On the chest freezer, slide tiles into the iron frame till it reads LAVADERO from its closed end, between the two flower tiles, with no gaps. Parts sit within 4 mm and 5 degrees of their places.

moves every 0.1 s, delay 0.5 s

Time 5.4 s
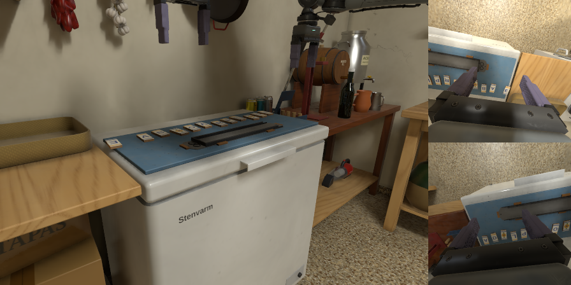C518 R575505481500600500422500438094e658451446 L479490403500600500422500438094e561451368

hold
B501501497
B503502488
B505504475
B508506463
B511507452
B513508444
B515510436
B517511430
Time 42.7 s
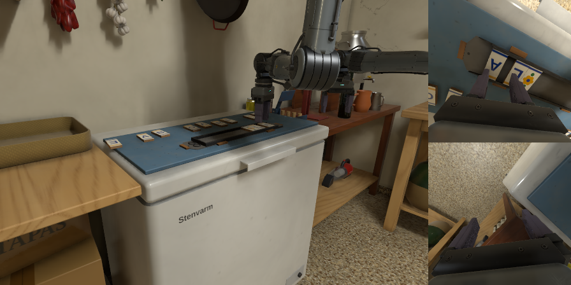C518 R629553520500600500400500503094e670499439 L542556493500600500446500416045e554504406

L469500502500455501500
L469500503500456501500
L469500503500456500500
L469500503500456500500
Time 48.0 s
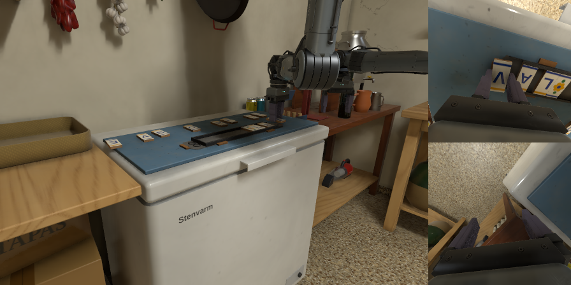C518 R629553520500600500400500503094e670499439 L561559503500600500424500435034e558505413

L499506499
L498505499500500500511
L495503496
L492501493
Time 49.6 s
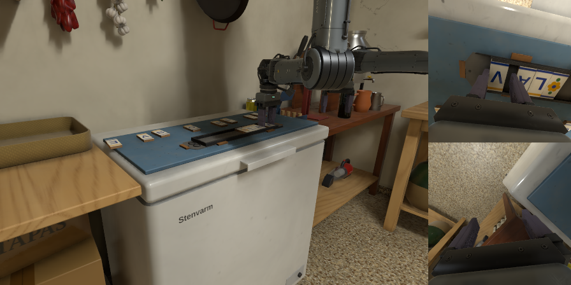C518 R628553520500600500400500503094e670499439 L548562493500600500422500438045e561504404

L488485497
L474494492
L463499486500501500500
L455499484
L451500483500501500500
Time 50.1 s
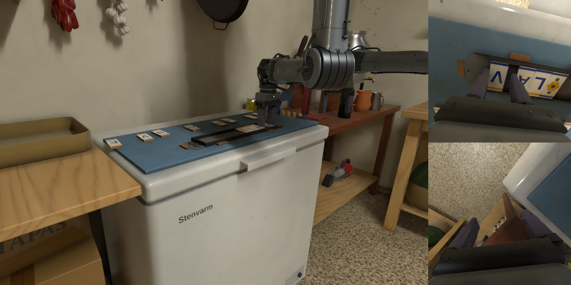C518 R628553520500600500400500503094e670499439 L548561493500600500422500438045e561504403

L450500484
L451500484
L451500483500501501500
L451500483
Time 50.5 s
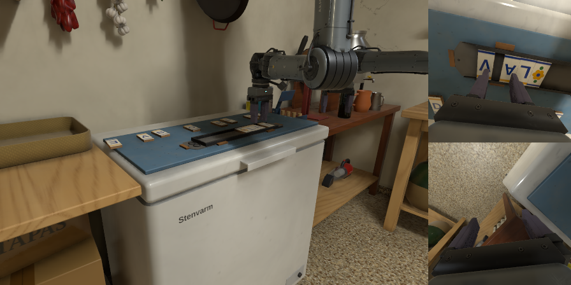C518 R628553520500600500400500503094e670499439 L538557489500600500421500438045e563503402

L450499483
L450499484499501500500
L451500484
L451500483500501501500
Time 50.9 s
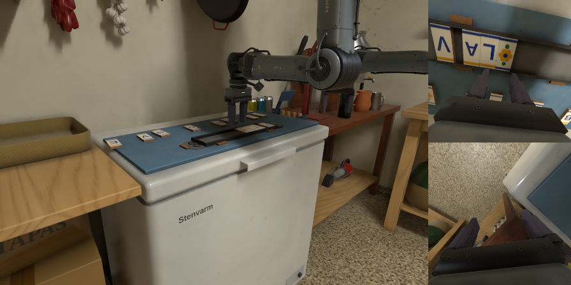C518 R628553520500600500400500503094e670499439 L516556482501600500421501439045e566504407

L451500483
L450500483500501501500
L450499483
L451499483500501500500
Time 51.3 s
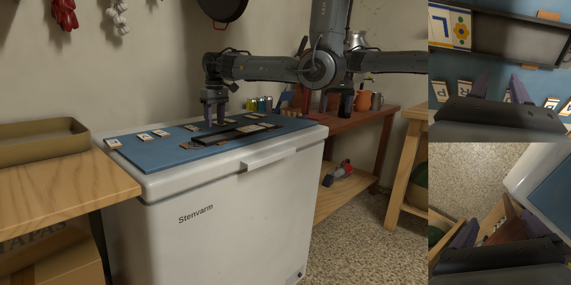C518 R629553520500600500400500503094e670499439 L494556475501600500420501440045e562505415

L451500483
L451499484
L453500484500501501500
L462503487
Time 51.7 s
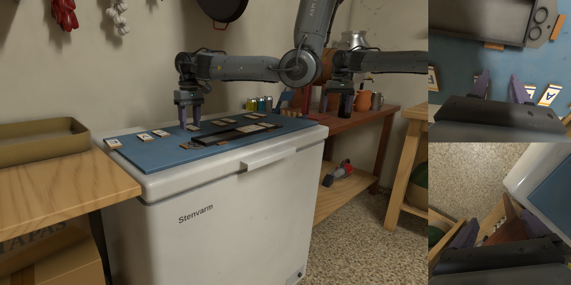C518 R629553520500600500400500503094e670499439 L472557467500600500419500442045e550504422

L473506490
L487504495
L497501499
hold
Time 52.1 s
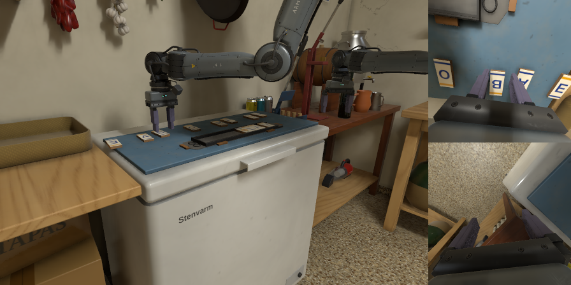C518 R628553520500600500400500503094e670499439 L450557460501600500418501442045e534500427

hold
L500505500
L500510500
L500510500
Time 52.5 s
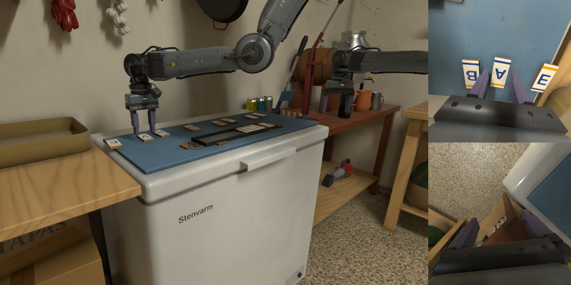C518 R628553520500600500400500503094e670499439 L437558456500600500418500443045e523495427

L500508500
hold
L500501500
L500501500500500500485
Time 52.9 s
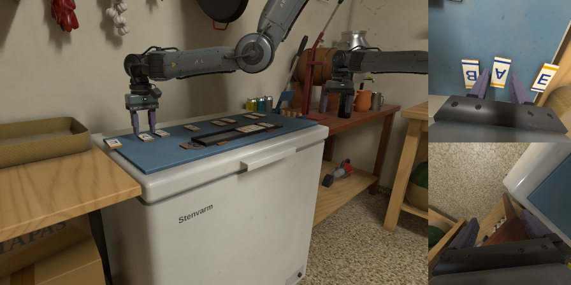C518 R628553520500600500400500503094e670499439 L437559456500600500418500443045e523495427

hold
L500500500
hold
hold
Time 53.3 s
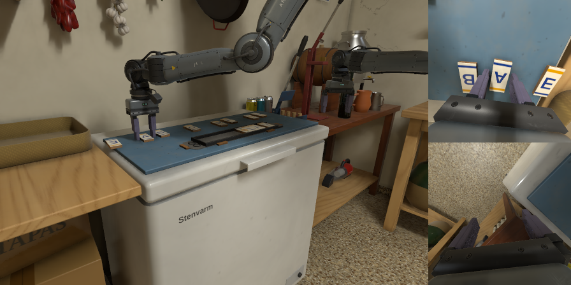C518 R628553520500600500400500503094e670499439 L437562456500600500418500443045e522495427

hold
hold
hold
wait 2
L500498500
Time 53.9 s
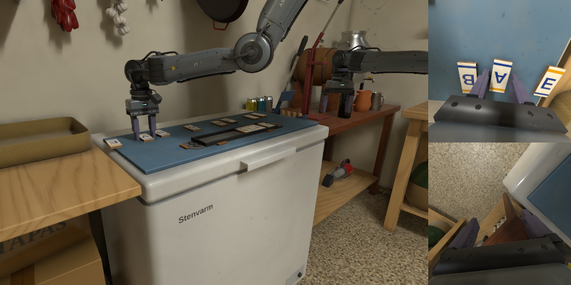C518 R628553520500600500400500503094e670499439 L437563456500600500418500443045e522495427

L500490500500500500496
L502483501
L513485505
L526492510
L540498515
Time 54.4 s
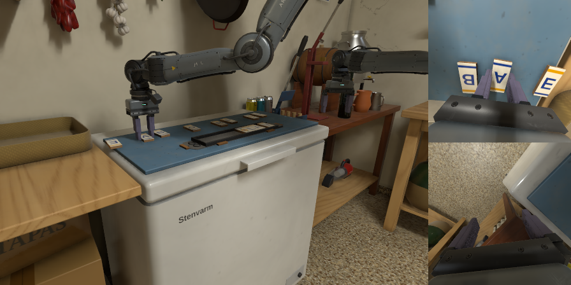C518 R628553520500600500400500503094e670499439 L437563456500600500418500443034e522495427

L547500518499499500500
L550501520
L550500520500499499500
L550500519
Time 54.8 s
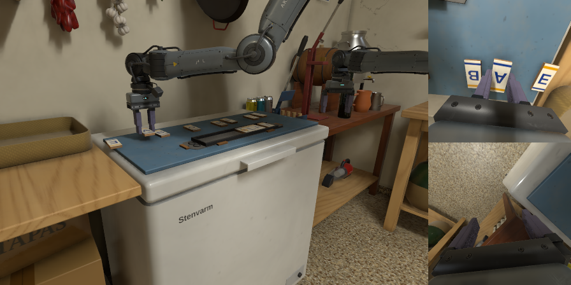C518 R628553520500600500400500503094e670499439 L439557457500600500418500443034e525496427

L549500520
L549501520500499500500
L550500520
L550500519500499499500
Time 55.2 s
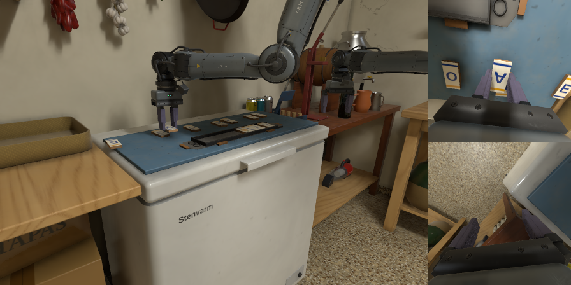C518 R629553520500600500400500503094e670499439 L459556464499600499418499442034e541502425

L550500519
L549500520
L549500520501499500500
L549500520
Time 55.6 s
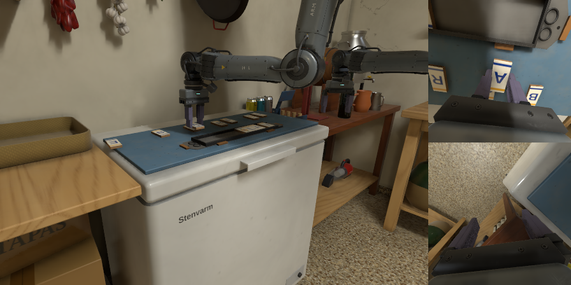C518 R628553520500600500400500503094e670499439 L481556473499600499419499441034e555504419

L550501520
L550500520500499499500
L550500520
L549500519
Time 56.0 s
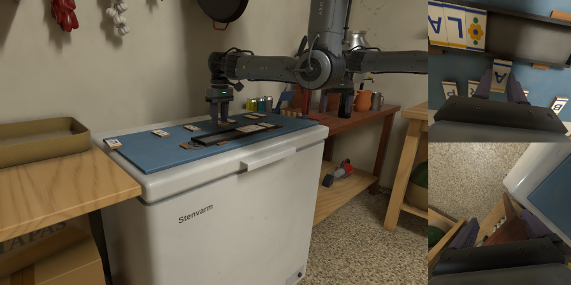C518 R628553520500600500400500503094e670499439 L504556481500600499420499441034e562504412

L550500519500499500500
L550500520
L548501520
L539505516
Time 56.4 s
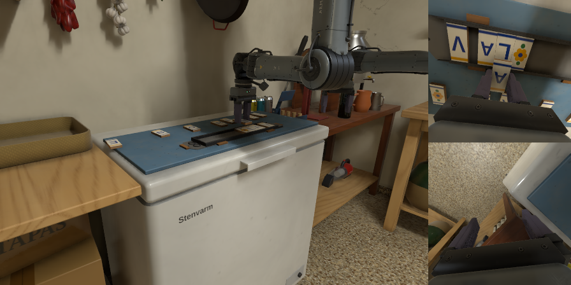C518 R628553520500600500400500503094e670499439 L526556490500600500421500439034e562504407

L527509511
L514507505500499499500
hold
hold
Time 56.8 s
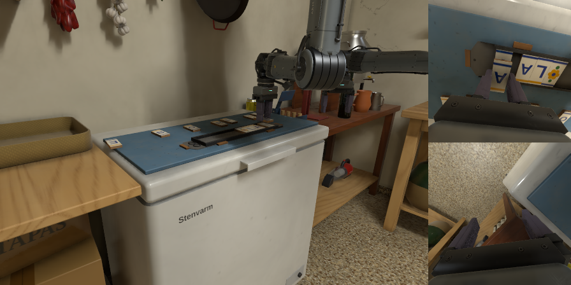C518 R628553520500600500400500503094e670499439 L549557499499600500421499438034e558504409

L499500500
L500501500
L500503500
L500505500
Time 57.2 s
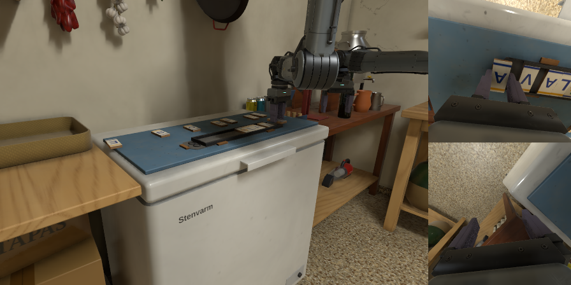C518 R629553520500600500400500503094e670499439 L562559504500600500422500438034e558505413

L499506499
L498505499500500500511
L495503496
L492501493
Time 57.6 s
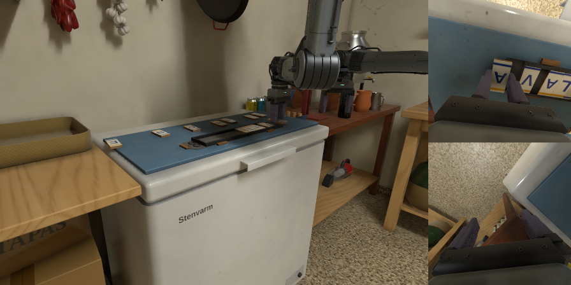C518 R628553520500600500400500503094e670499439 L562560504500600500422500437034e559505413

L487501490
L484501487
L482501484
L481500484
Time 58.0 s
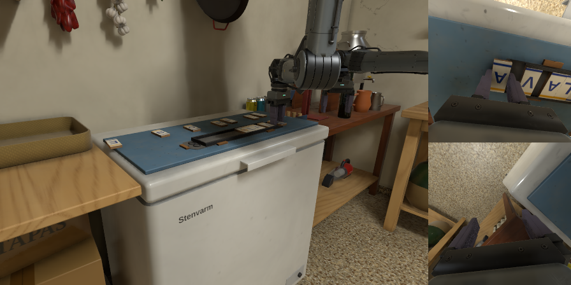C518 R628553520500600500400500503094e670499439 L561562503500600500422500437034e559505413

L482500486
L485500489
L492500494
L498500498
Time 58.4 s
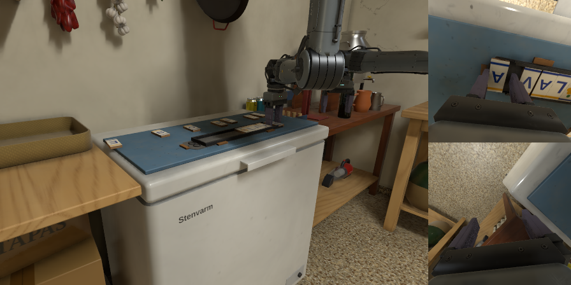C518 R628553520500600500400500503094e670499439 L556562499500600500422500437045e560504409

hold
hold
L500490500
L501482502500502500500
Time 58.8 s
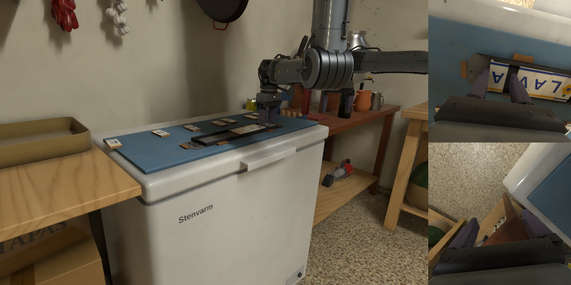C518 R628553520500600500400500503094e670499439 L548562493500600500422500437045e561504404

L500485508500512500500
L500493514500523500500
L500498520500532500500
L501500524500540500500
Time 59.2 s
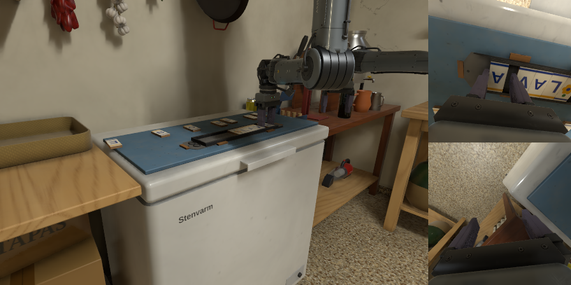C518 R628553520500600500400500503094e670499439 L548562493500600500422500437045e561504403

L501500526500543500500
L500500526500543500500
L500500526501543500500
L500499526501544500500
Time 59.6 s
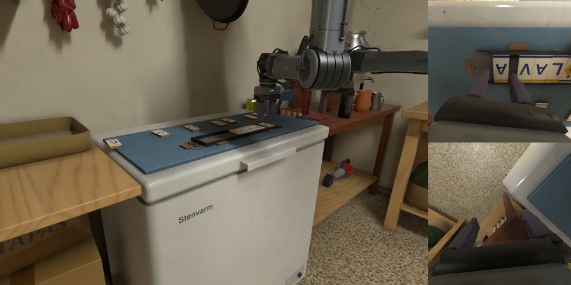C518 R628553520500600500400500503094e670499439 L548557497500600500409500458045e561504406

L501499525500544500500
L500500526500543500500
L500500526500543500500
L500500525500543500500
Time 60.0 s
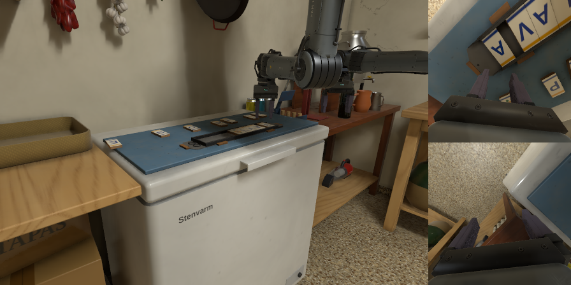C518 R628553520500600500400500503094e670499439 L548557508500600500403500523045e561505418

L500500525500543500500
L500499526500543500500
L501499527500543500500
L501500526500543500500
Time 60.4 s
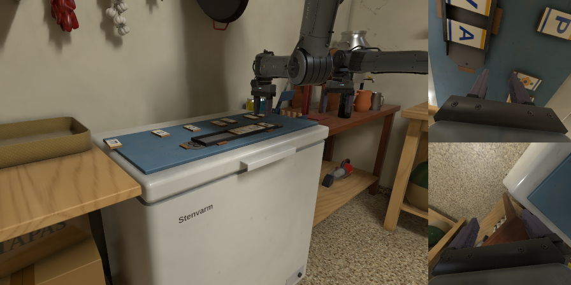C518 R628553520500600500400500503094e670499439 L549557520500600500438500579045e561503430

L500500525500543499500
L500500524500542499500
L501503520501534500500
L500506514501524500500
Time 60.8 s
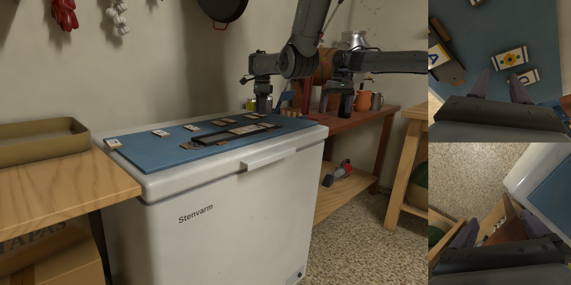C518 R628553520500600500400500503094e670499439 L549557531500600500501500600045e557500444

L500505506500512500500
L500501502500503500500
hold
hold
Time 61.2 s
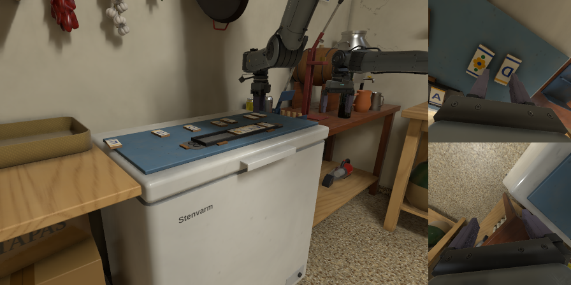C518 R628553520500600500400500503094e670499439 L549557542500600500561500579045e550493458

L502505501500502500500
L503509502500503499500
L502510501
L500508500500501500485
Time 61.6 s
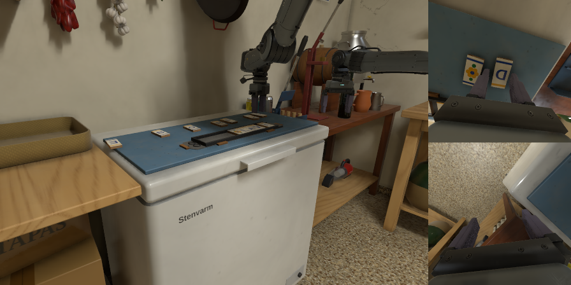C518 R628553520500600500400500503094e670499439 L549558545500600500573500568045e546489463

L500505499
L500501500
hold
hold
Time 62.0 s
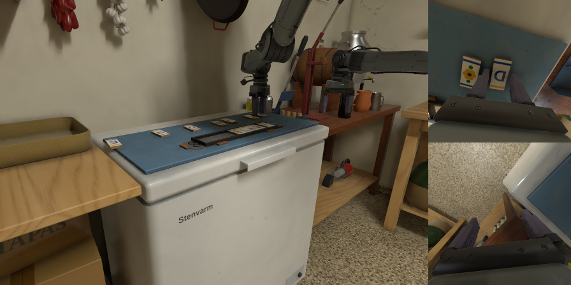C518 R629553520500600500400500503094e670499439 L550561546500600500575500567045e545488464

hold
L500498500
L501490500500500500496
L501483499500498500500
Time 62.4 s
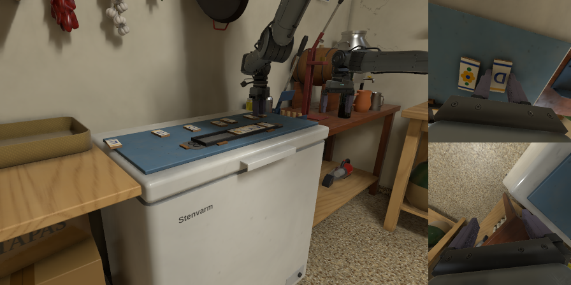C518 R628553520500600500400500503094e670499439 L550563545500600500575500566034e545488464

L501486495500488500500
L502493490500477500500
L505497484500467500500
L506499481500460500500
L506500479500457500500
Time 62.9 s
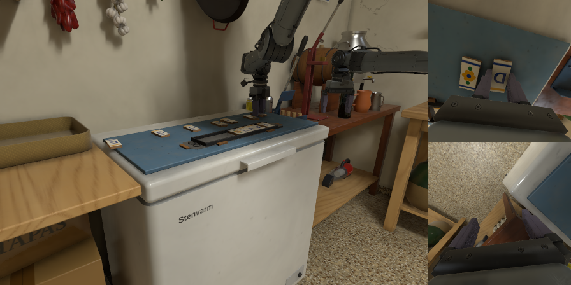C518 R628553520500600500400500503094e670499439 L550561545500600500575500566034e545488464

L505500479499456500500
L506501480499456500500
L506501480500456501500
L506500479500456501500
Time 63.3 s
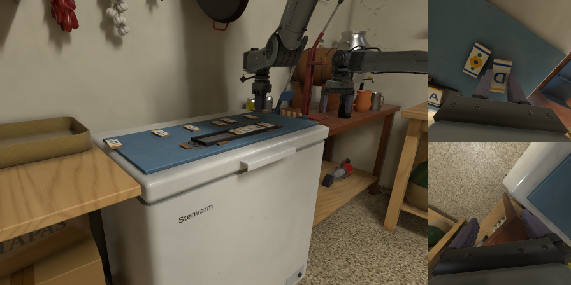C518 R628553520500600500400500503094e670499439 L551556541500600500550499587034e551493458

L506500479500457500500
L506500480500457500500
L506500480500456500500
L506500480500456500500
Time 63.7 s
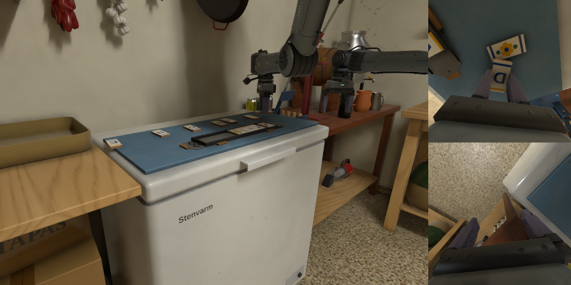C518 R628553520500600500400500503094e670499439 L554556532501600500485500599034e558499445

L506500480500457500500
L506500480500457500500
L506500479500456500500
L505500479500456500500
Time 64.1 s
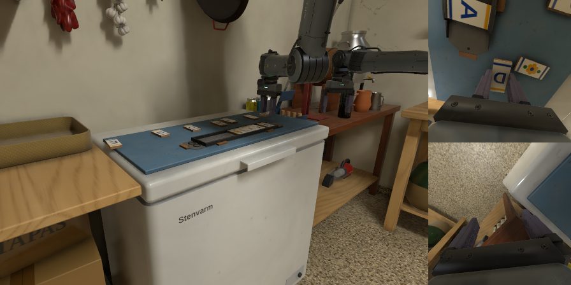C518 R628553520500600500400500503094e670499439 L556556523500600500426500567034e561503433

L505502480500458500500
L505507484500466500500
L504510489500476500500
L502507495500487499500
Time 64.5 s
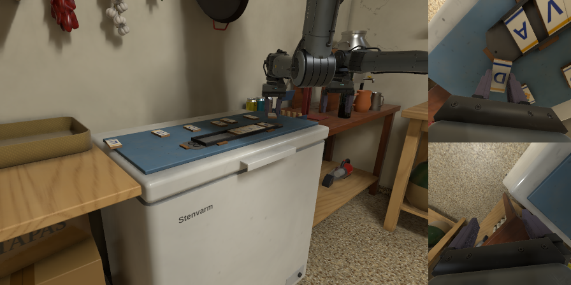C518 R628553520500600500400500503094e670499439 L559556514500600500400500506034e561504423

hold
L500500500
hold
hold
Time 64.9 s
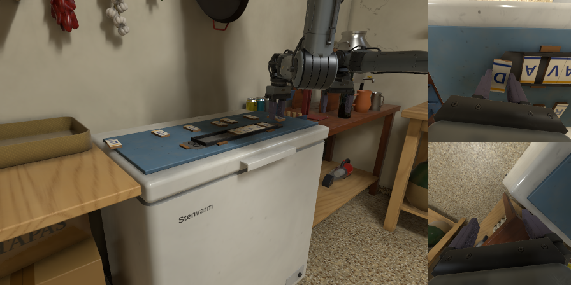C518 R628553520500600500400500503094e670499439 L561558505499600500415500447034e558505415

L500503500
L500505499
L499506499
L498506499500500500511
L496503497
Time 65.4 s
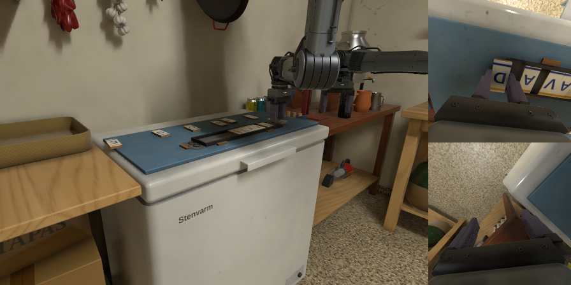C518 R628553520500600500400500503094e670499439 L562559504500600500422500438034e559505413

L492501494
L487501489
L484500487
L482500485
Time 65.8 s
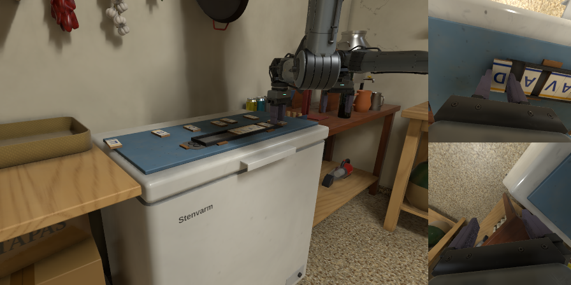C518 R628553520500600500400500503094e670499439 L561561503500600500422500438034e559505413

L481500484
L482500485499500501500
L485500488
L491500494
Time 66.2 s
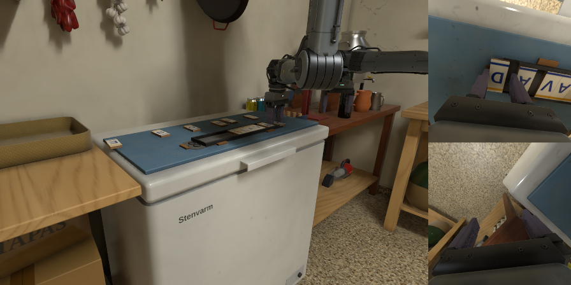C518 R629553520500600500400500503094e670499439 L558562501500600500422500438045e559504410

L498500498500500500500
hold
hold
L500490501
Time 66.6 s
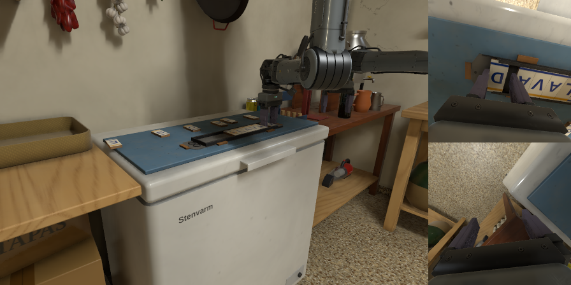C518 R629553520500600500400500503094e670499439 L550562494500600500422500438045e560504405

L498482500500499500500
L488486496500492500500
L475494490500483500500
L463498484500475500500
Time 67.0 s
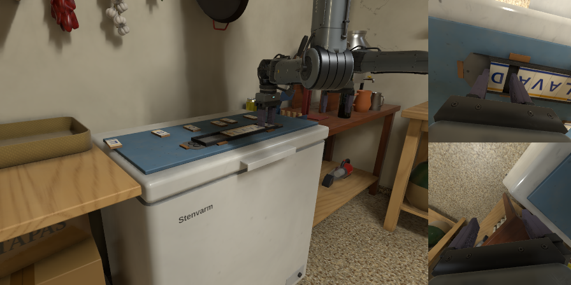C518 R628553520500600500400500503094e670499439 L548562493500600500422500438045e561504403

L455499481500470500500
L452500480500468500500
L451500480500467500500
L451500480500467500500
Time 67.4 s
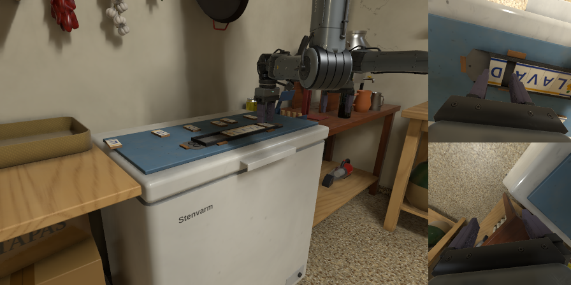C518 R629553520500600500400500503094e670499439 L546557492500600500425500434045e560504403

L452500480500468501500
L451500480499468501500
L450500480499468501500
L451499481500468501500
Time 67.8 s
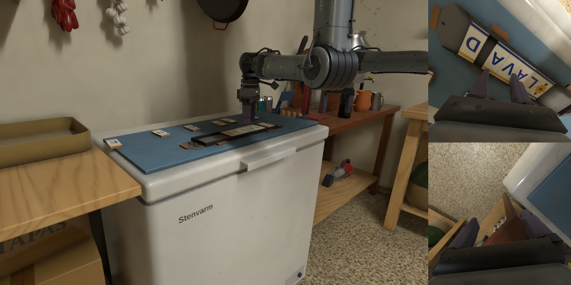C518 R628553520500600500400500503094e670499439 L527556484500600500460500408045e562503402

L452500480500468500500
L451500480500468500500
L451500481500468501500
L451500480499468501500
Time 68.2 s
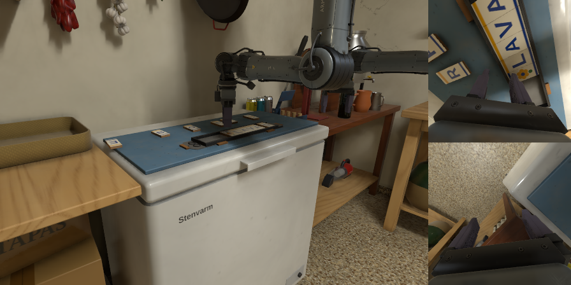C518 R629553520500600500400500503094e670499439 L505557475500600500509500400045e561504406

L452500480499468500500
L451499480500468500500
L451499480500468501500
L451499480499468501500
